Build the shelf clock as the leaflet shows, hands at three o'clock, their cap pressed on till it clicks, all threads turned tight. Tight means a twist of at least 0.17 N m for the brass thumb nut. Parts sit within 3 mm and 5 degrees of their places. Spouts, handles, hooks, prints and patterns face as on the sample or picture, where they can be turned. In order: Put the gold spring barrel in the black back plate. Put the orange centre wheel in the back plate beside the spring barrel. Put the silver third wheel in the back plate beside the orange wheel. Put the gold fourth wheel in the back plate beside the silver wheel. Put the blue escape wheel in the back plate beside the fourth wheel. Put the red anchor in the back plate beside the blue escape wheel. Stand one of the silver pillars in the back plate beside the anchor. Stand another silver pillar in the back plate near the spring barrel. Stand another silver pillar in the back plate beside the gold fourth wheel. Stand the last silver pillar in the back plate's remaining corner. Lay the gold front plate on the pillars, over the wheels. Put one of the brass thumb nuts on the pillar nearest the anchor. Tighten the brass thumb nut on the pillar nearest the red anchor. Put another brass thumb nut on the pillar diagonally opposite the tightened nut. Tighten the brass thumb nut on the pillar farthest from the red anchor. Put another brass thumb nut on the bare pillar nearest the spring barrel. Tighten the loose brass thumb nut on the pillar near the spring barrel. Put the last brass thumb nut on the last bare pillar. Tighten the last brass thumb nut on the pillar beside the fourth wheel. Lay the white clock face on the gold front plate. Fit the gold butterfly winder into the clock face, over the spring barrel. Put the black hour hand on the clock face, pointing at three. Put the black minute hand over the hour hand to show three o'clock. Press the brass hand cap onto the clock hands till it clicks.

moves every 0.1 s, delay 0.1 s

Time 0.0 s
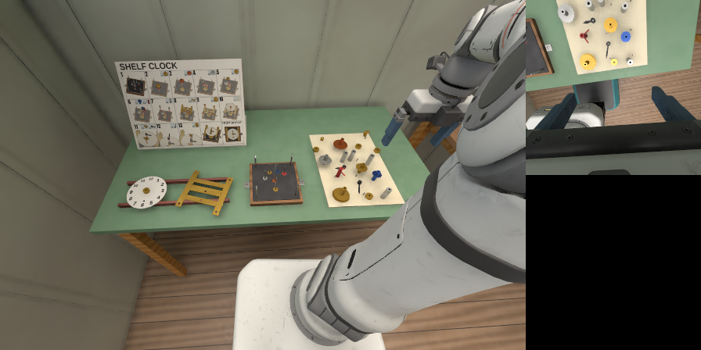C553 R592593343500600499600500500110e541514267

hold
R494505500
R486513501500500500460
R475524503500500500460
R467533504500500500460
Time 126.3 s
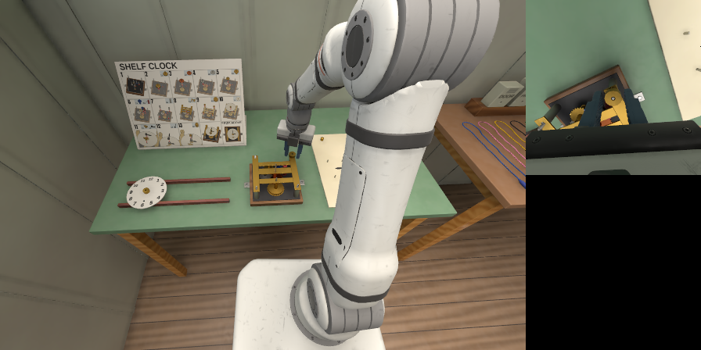C553 R528640375501600500598499480031e535522304

R500500500500457500500
R500500500500478500500
hold
hold
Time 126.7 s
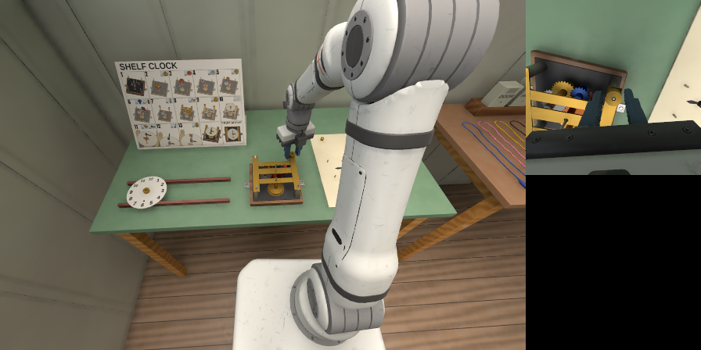C553 R528640376501600500592499539031e535522304

R500499500500501500492
hold
hold
R500500500500500500492
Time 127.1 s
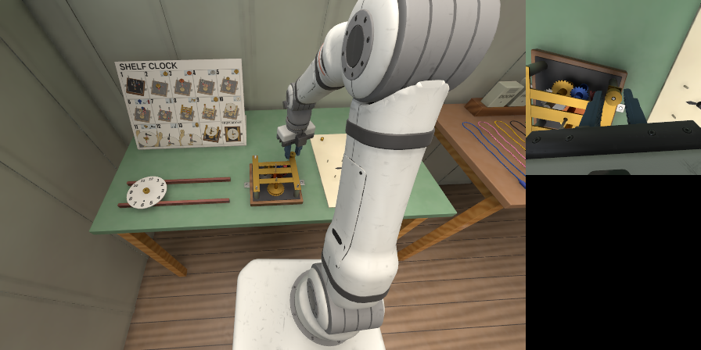C553 R528640376501600500592499538025e535522304

hold
hold
R500500499500510500492
R500500499500530500500
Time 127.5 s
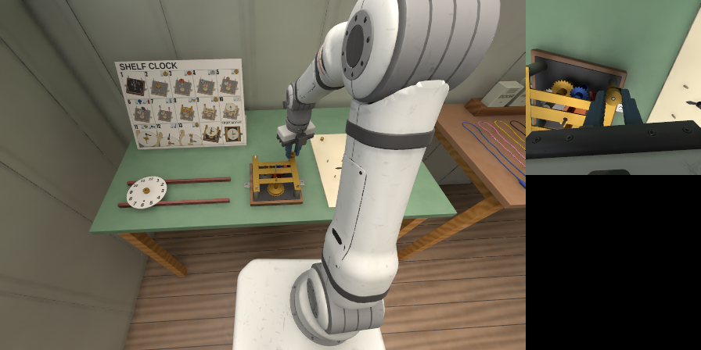C553 R528640376501600500592499539023e535522304

R500500499500544500500
R500500499500549500500
R500500499500549500500
R500500499500549500500
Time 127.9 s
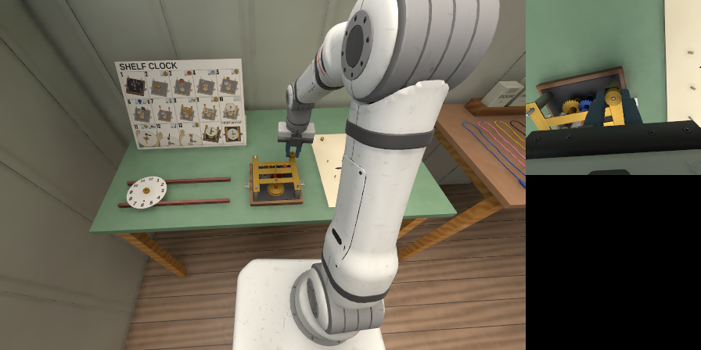C553 R528640375501600500599499484022e535522304

R500500500501549501500
R500500500501549501500
R500500500500549501500
R500500500500549500500
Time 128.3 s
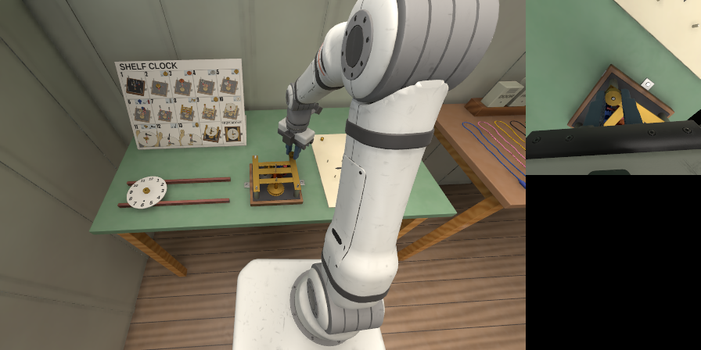C553 R528640376501600500564499423022e535522304

R500500500501549500500
R500500500501549500500
R500500499501550501500
R500500499501550501500
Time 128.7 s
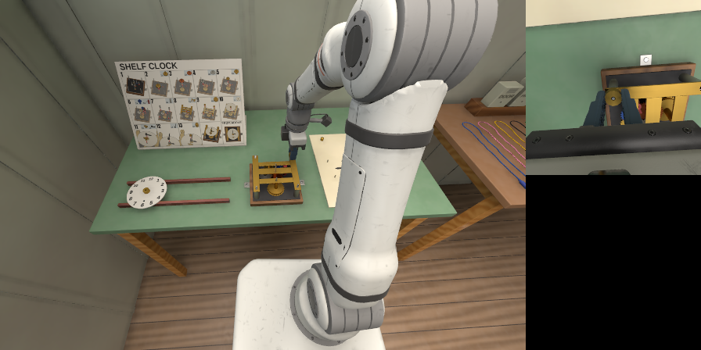C553 R528640376501600500498500400022e535522304

R500500499500539500500
R500500499500520500500
R500500499500507500500
hold
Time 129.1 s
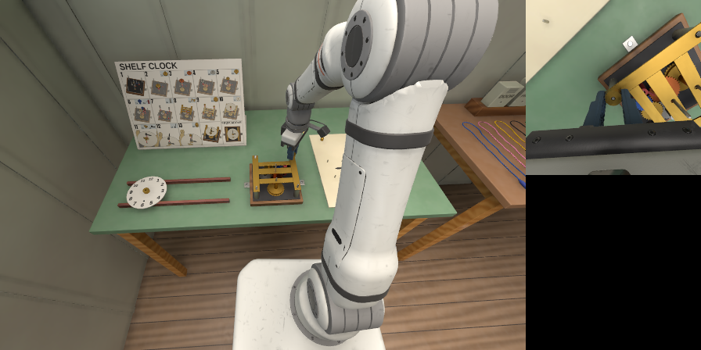C553 R528640375501600500449501414022e535522304

hold
R500500499500502500510
R500500499500501500509
hold
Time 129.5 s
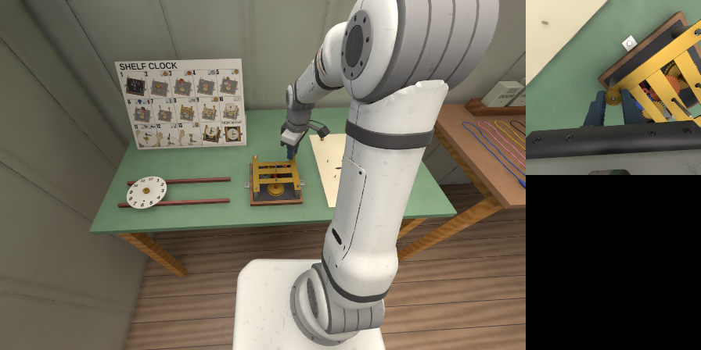C553 R528640375501600500447501415025e535522304

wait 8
R500500500
hold
hold
R500490500
R502480499
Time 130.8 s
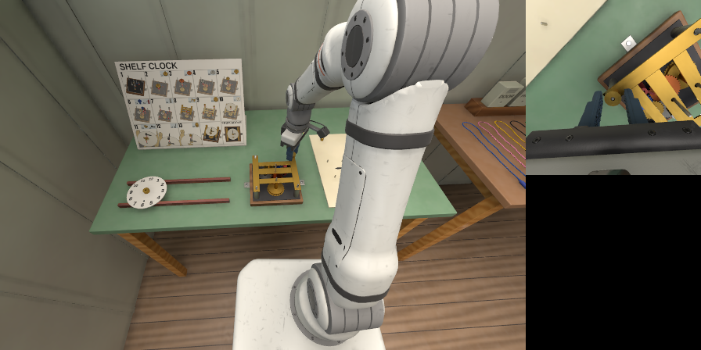C553 R528640375501600500447501415031e535522304

R509481495500498500500
R518489491500496500507
R530500485500493500500
R540506480500491500500
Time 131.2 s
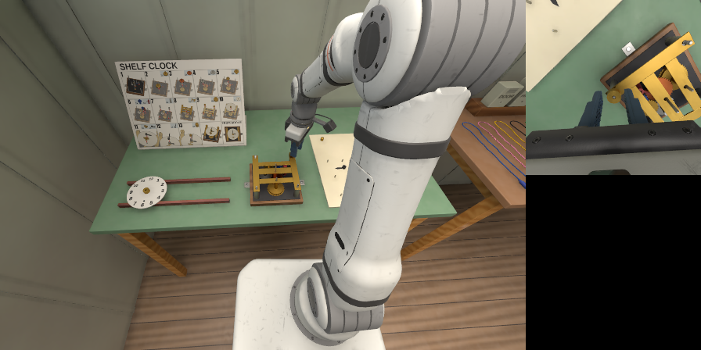C553 R531633374501600500450501414031e537519298

R546510477499490500500
R548510476499490500500
R548510476500489500500
R548510476500489500500
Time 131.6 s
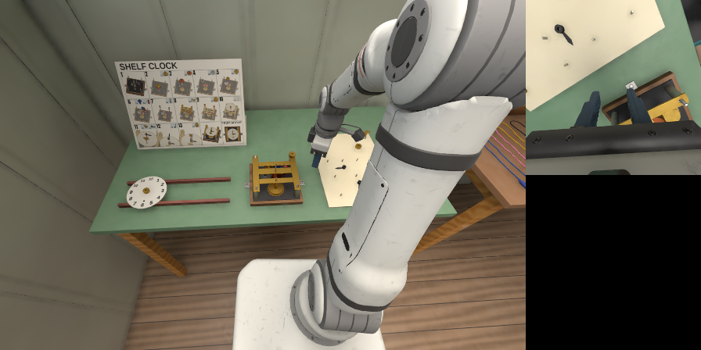C553 R550637364500600499462500407038e542518293

R548511476500489499500
R548511476500489499500
R547510476499489499500
R547510476499490500500
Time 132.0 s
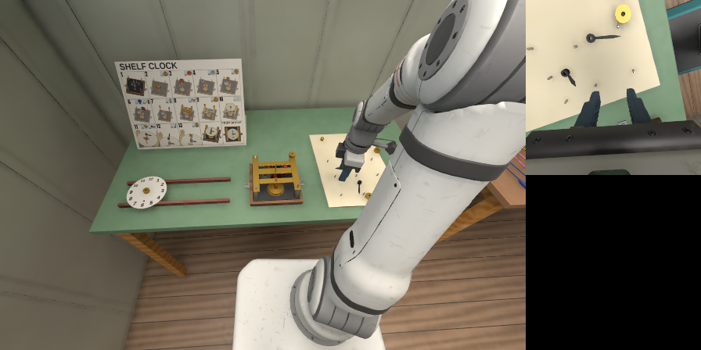C553 R570641354500600500478500402038e548517291

R545510477499490500500
R541511480500491499500
R528514487500494499500
R514516493
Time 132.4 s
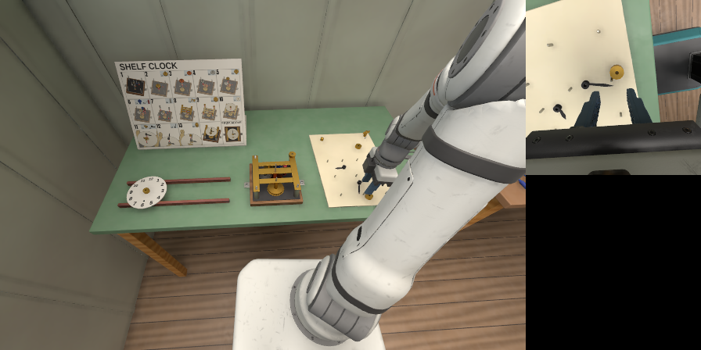C553 R589646345499600500492500400038e555518291

R504511498
R501504500
hold
R500500500500499500500
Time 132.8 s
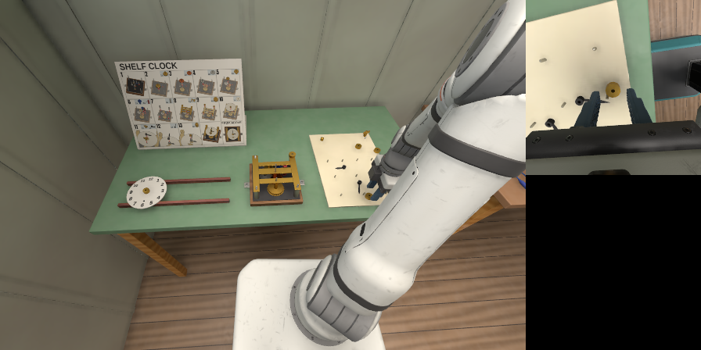C553 R592650343499600499494499400038e559520293

hold
hold
R500506500
R500513501500499500500
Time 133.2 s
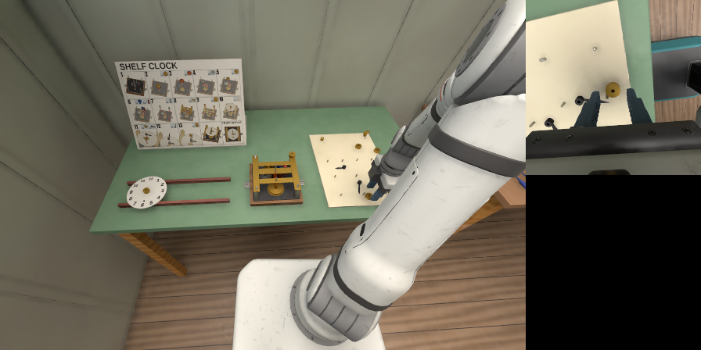C553 R592650343499600499495499400038e559520293

R500516500
R500514500
R500508499
hold
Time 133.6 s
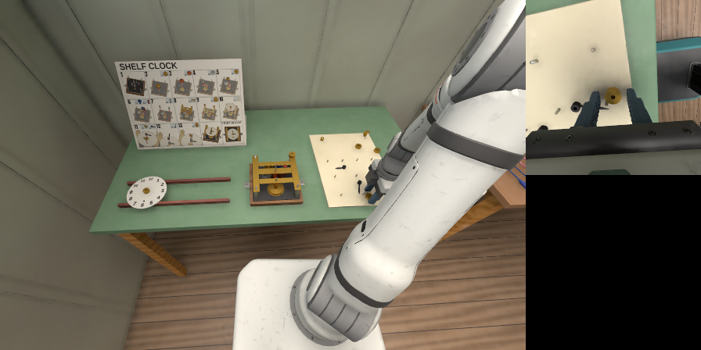C553 R592656343499600499496499400038e562522298

hold
R500500500500500500462
hold
hold
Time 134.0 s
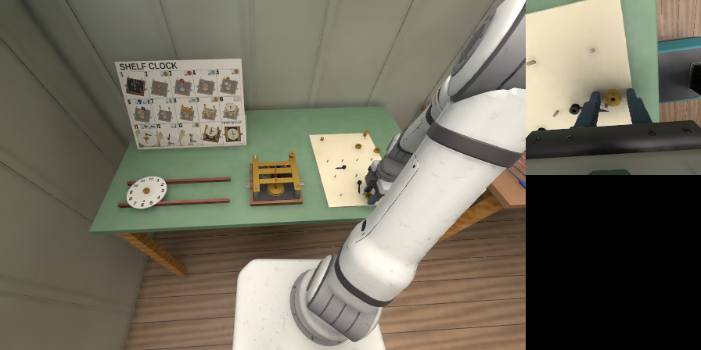C553 R592657343499600499496499400038e562522298

hold
hold
hold
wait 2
R499487500500499500500
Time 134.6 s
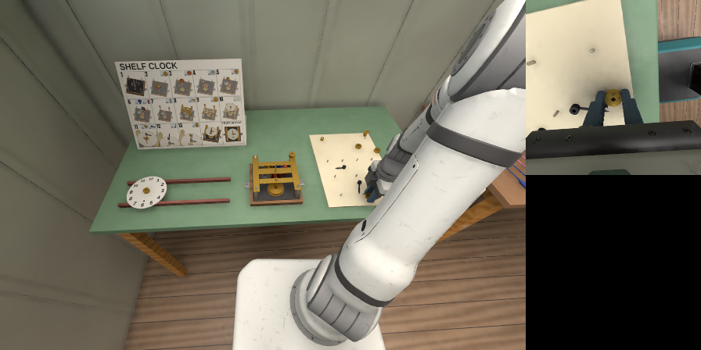C553 R592657343499600499496499400023e562522298

R495474500500498500500
R483465499500493499500
R470464499500488500500
R458473500500484500500
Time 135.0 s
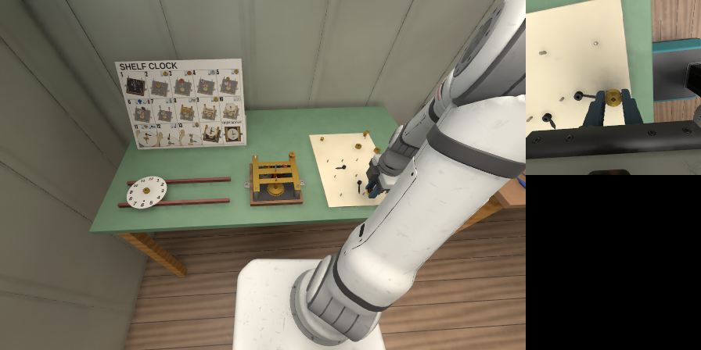C553 R589648343500600499501499400023e556519291

R452484499500482500500
R450491499500480501500
R449492499500480501500
R449493499500480501500
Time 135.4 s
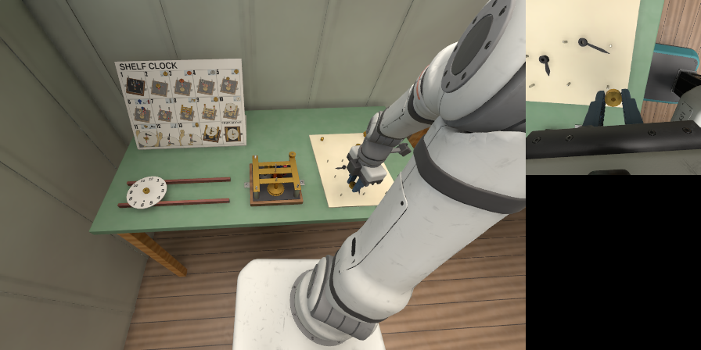C553 R570639342501600499526499404023e546515281

R448493499500480501500
R449493499500480501500
R449492499500480501500
R449493499499480501500
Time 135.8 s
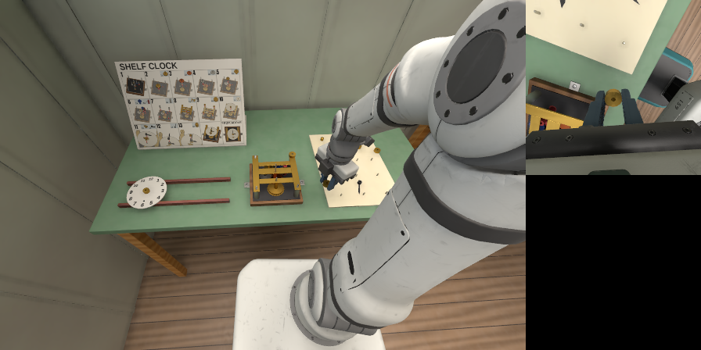C553 R549636342501600500553499415023e540514274

R448493500499480501500
R448493500500480501500
R448492499500480501500
R449492499500480501500
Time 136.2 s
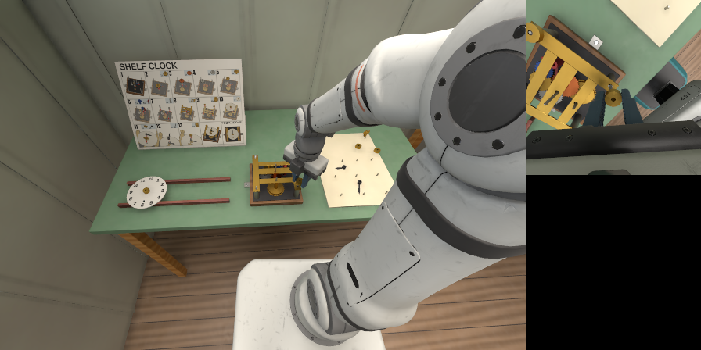C553 R527633341501600499575499434023e538514271

R449493500500480501500
R451496500500480501500
R455499499500482501500
R468508499499488500500
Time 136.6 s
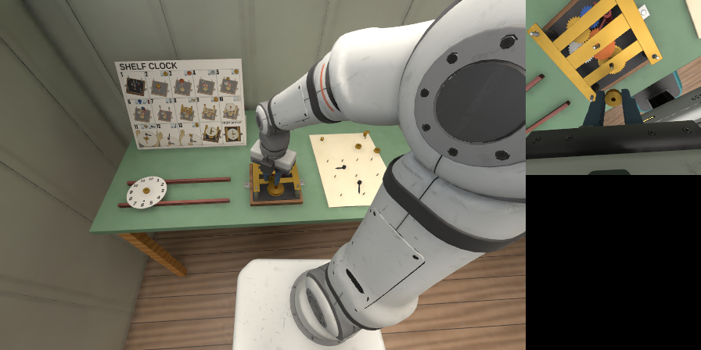C553 R506630341501600500591499459023e535514274

R481515500499490500500
R492513501500474501500
R498505501500456501500
R501500500500447500500
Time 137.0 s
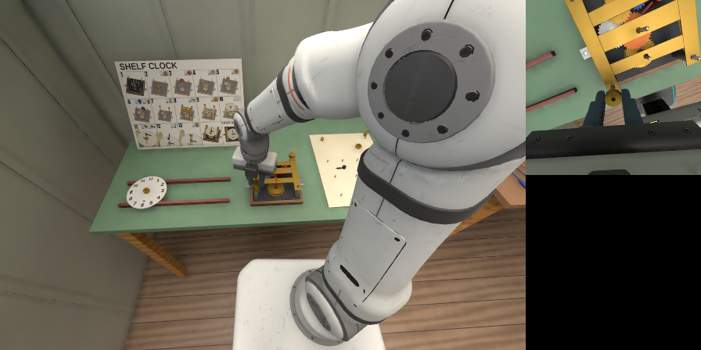C553 R497634341501600499599499484023e531515279

R500500501500445500500
R500500500500444500500
R500500500500444500500
R500500500500444500500
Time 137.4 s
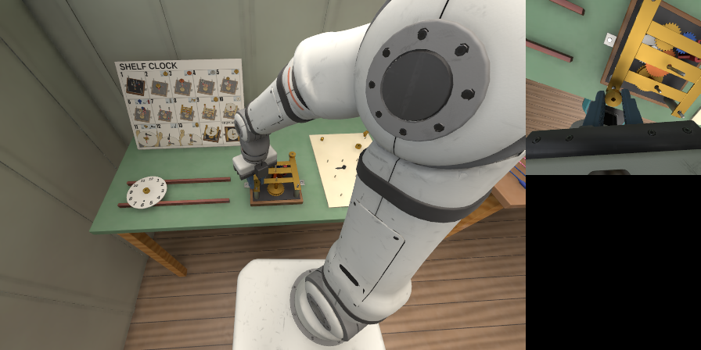C553 R497634341501600499581500559023e531515279

R500500500500444500500
R500499500500445500500
R500499500500445500500
R500500500500444500500
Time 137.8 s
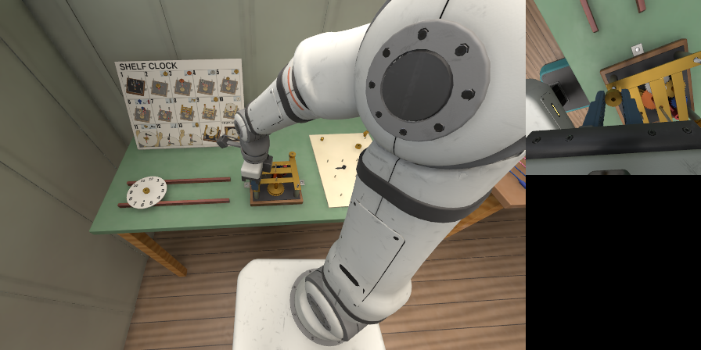C553 R497634341501600499512501599023e531515279

R500500500500444500500
R500500500500444500500
R500500500500444500500
R500500500500444500500
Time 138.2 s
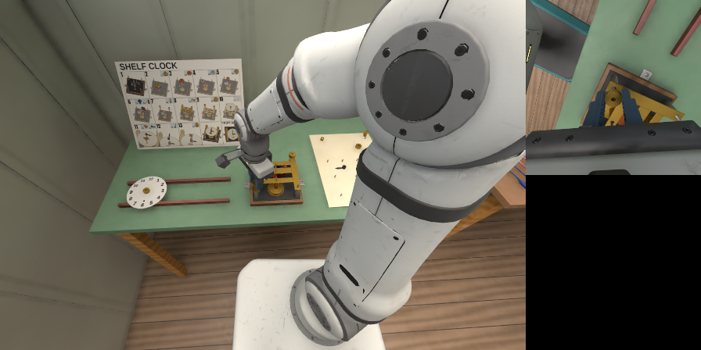C553 R497634341501600499436501577023e531515279

R500499500500444500500
R500499500500445501500
R500500500500448501500
R500500500500467500500
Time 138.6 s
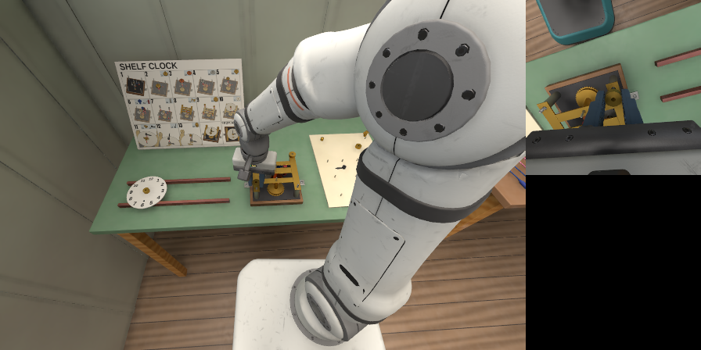C553 R497634341501600499400501505023e531515279

hold
R500500500500498500500
hold
hold
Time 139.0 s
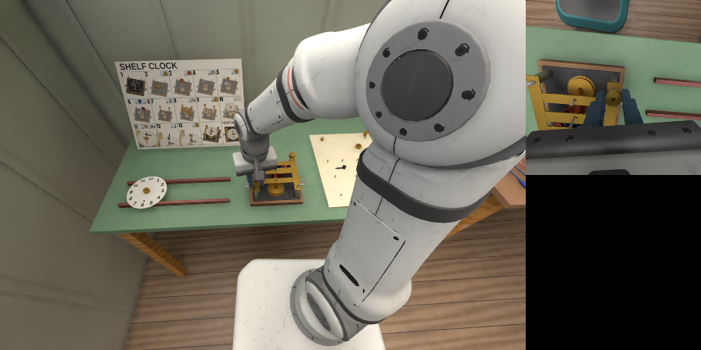C553 R497634341501600499403500476023e531515279

R500502500
R501505500501500500500
R501507500
R500508499
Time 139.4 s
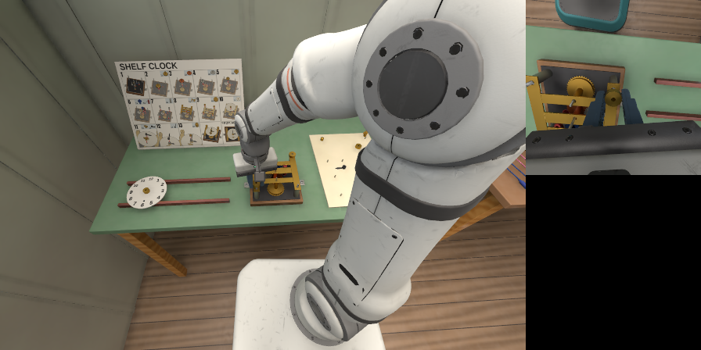C553 R497636341500600500403500476023e531515280

R499508500
R500508500
hold
R500502500
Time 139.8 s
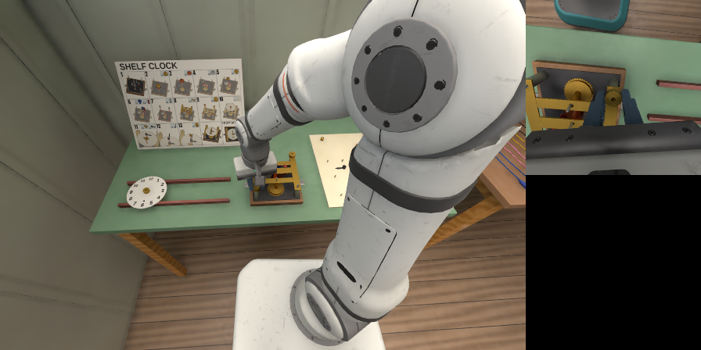C553 R497639341500600500403500476023e529516282

hold
hold
R500501500500523500500
R500501500500546500500
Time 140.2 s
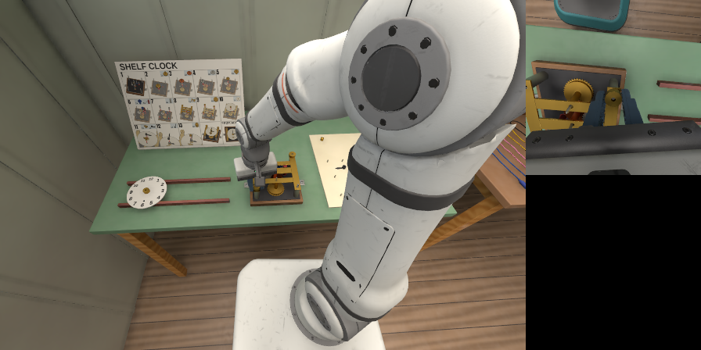C553 R497639341500600500402500479023e529516282

R500501500500556500500
R500501500500557500500
R500501500500557501500
R500500500500557501500
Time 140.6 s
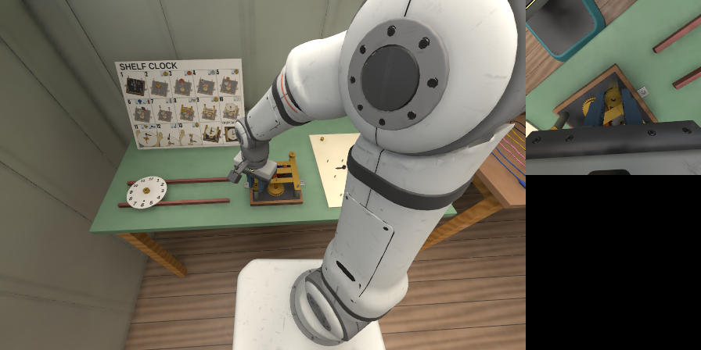C553 R497639341501600500417501556023e529516282

R500500500500557501500
R500500500500557501500
R500500500501557501500
R500500500501557501500
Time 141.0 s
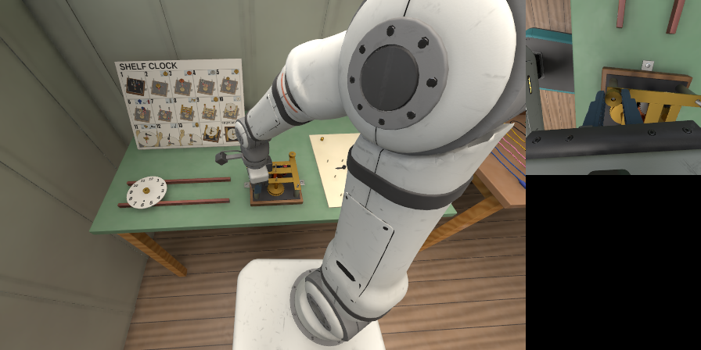C553 R497639341501600500486500599023e529516282

R500500499500557501500
R500500499500557500500
R500500499500557500500
R500500499500556501500
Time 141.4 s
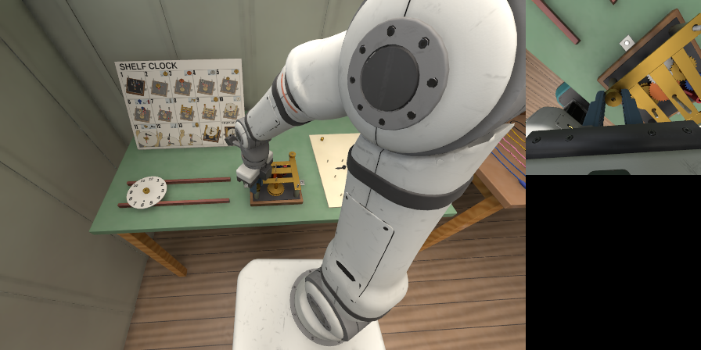C553 R497639341501600500564500577023e529516282

R500500499500556500500
R500500499500557500500
R500500499500557501500
R500500499500557501500
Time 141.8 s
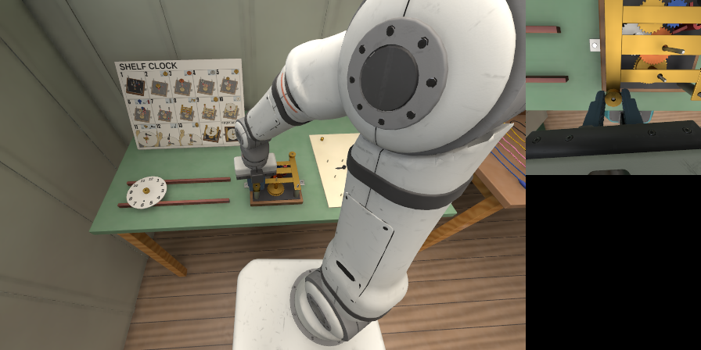C553 R497639341501600500600499505023e529516282

R500500499500557501500
R500500499501556501500
R500500499501556501500
R500500499500557501500
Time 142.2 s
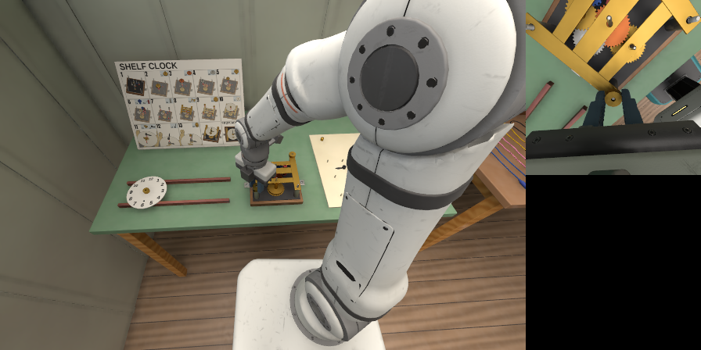C553 R497639341501600500571499430023e529516282

R500500499500557501500
R500500499500557501500
R500500499501557501500
R500500499501557501500
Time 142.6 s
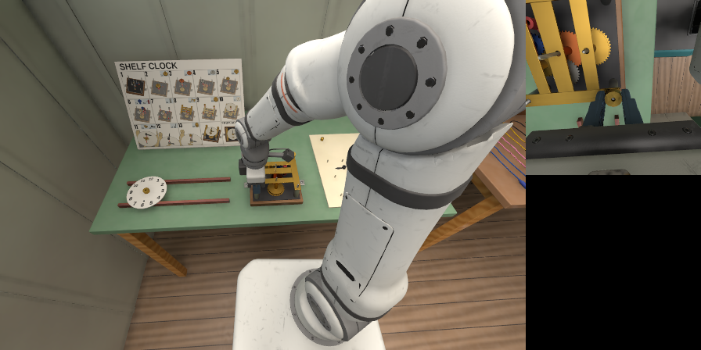C553 R497640341501600500495500400023e529516283

R500500499501556501500
R500500500500552500500
R500500500500534500500
hold
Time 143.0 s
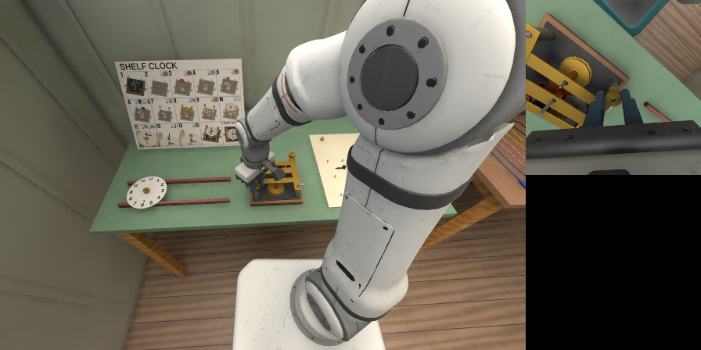C553 R497640341501600500427500431023e529516283

hold
hold
R500500500500500500510
R500500500500500500507
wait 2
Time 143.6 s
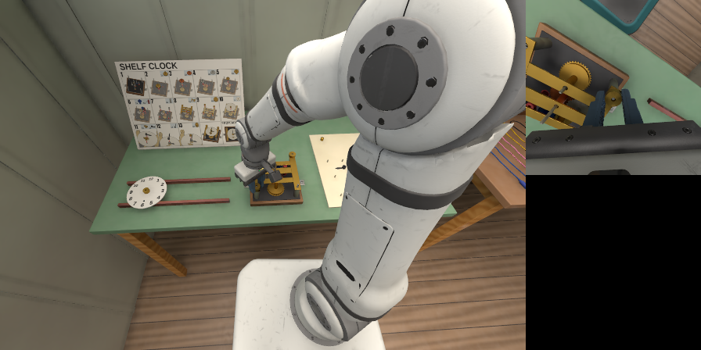C553 R497640341501600500424500435023e529516283

hold
hold
R500500500500488500500
R500500500500466500500
R500500499500449500500
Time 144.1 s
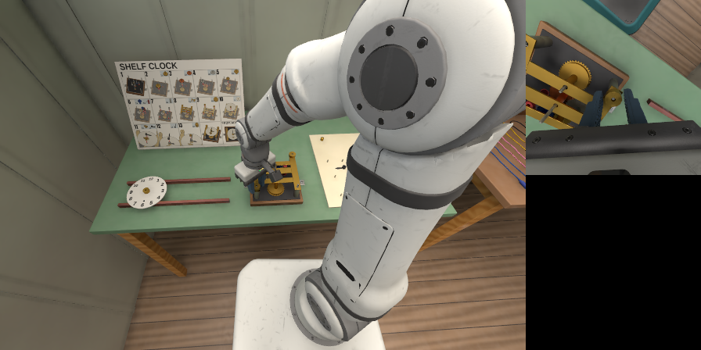C553 R497640341501600500428500430030e529516283

R500499499500443500500
R500499500500443500500
R500500500500443499500
R500500500500443499500
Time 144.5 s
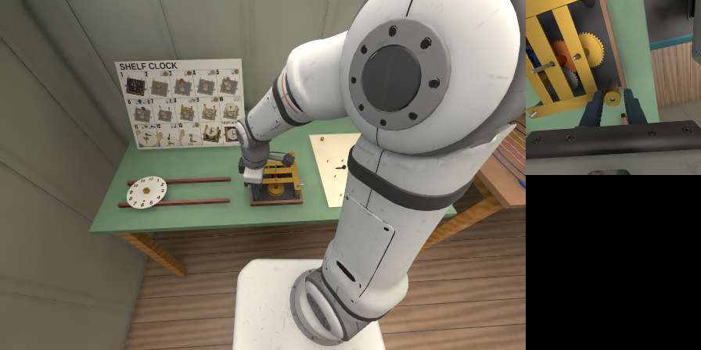C553 R497639341500600500499500400030e529516282

R500500500500443500500
R500500500500443500500
R500500500500443499500
R500500500500443499500
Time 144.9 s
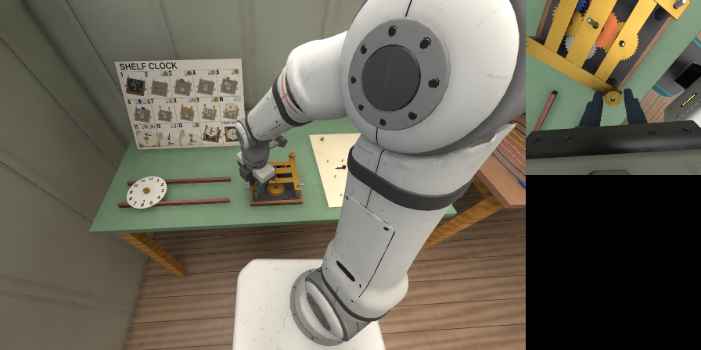C553 R497640341500600500573500432030e529516282

R500500500500443500500
R501500500500443500500
R500499500500443499500
R500500500500443499500
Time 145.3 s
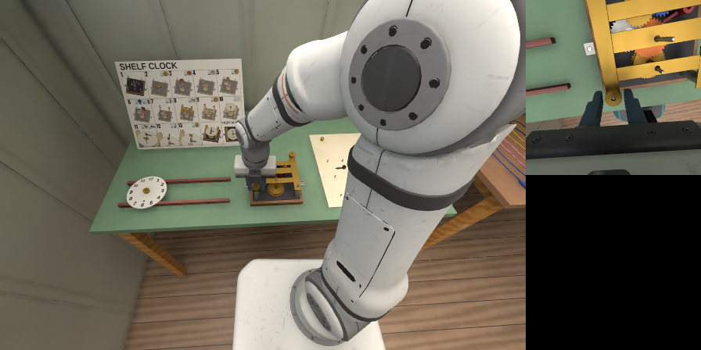C553 R497640341500600500600500509030e529516282

R500500500500443499500
R500500500500443499500
R500500500500443499500
R500500500499443500500
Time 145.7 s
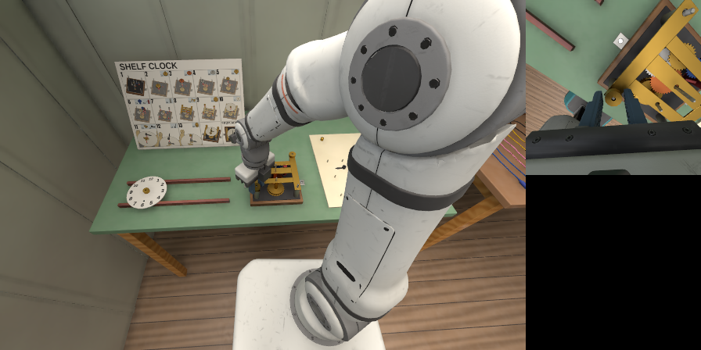C553 R497640341501600501560499580030e529516282

R500500500499443500500
R500500500500443500500
R500500500501443500500
R500499500501443499500
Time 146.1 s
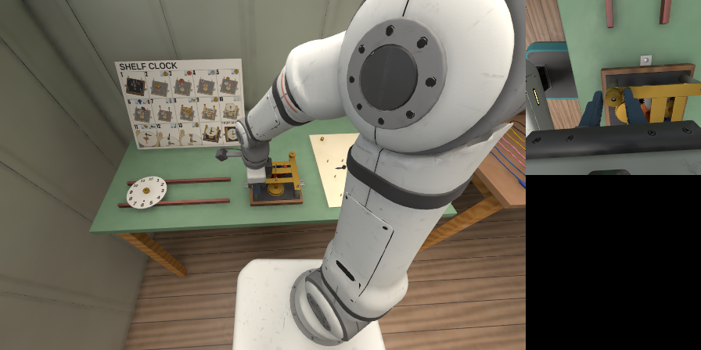C553 R497640341500600500481500598030e529516283

R500499500500443499500
R500500500500443499500
R501500500500443500500
R500500500500443500500
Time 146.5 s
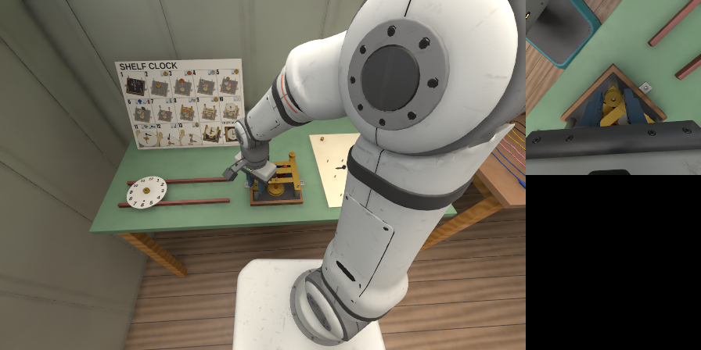C553 R497640341501600500414501552030e529516282

R500500500500443500500
R500500500500456499500
R500500500500478500500
R500500500500494500500
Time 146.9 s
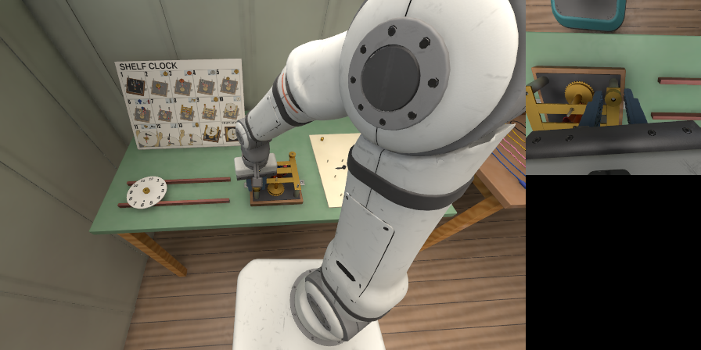C553 R497640341501600500403501478030e529516282

hold
R500499499500500500492
hold
R500500500
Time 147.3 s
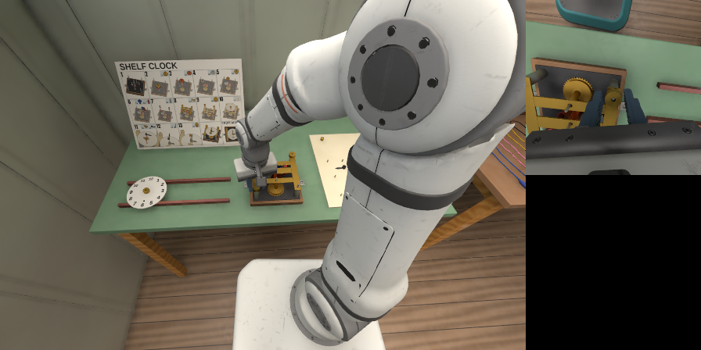C553 R497640341501600500404501472030e529516282

hold
R500500500500500500492
hold
hold
